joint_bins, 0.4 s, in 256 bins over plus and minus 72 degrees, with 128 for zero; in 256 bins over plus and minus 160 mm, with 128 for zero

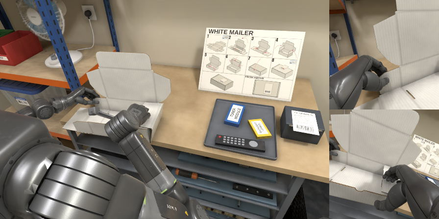R joints 22 26 -41 133 2 -81 61, 422 -61 933, 29 32 -90, 96 -7 29, 66, tips 15 7 124, 21 87 125, 4 87 125, -12 90 121, -28 90 109. L joints 16 42 -26 103 40 -17 33, 542 187 905, 47 -57 -67, -82 -2 -57, 0, tips 16 -43 124, 24 -59 125, 5 -52 125, -12 -49 119, -28 -53 110. Torso joints 309. Base. Camera -97 -415 1470, 72 31 -62, 34 -94 -7

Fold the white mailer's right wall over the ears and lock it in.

153 123 128 115 161 99 104 200 128 124 128 128 131 128 128 131 128 128 132 128 128 131 127 128 128 128 128 128 128 128 0 128 128 128 128 128 128 128 128 128 128 128 128 128 128 128 128 128 128 128
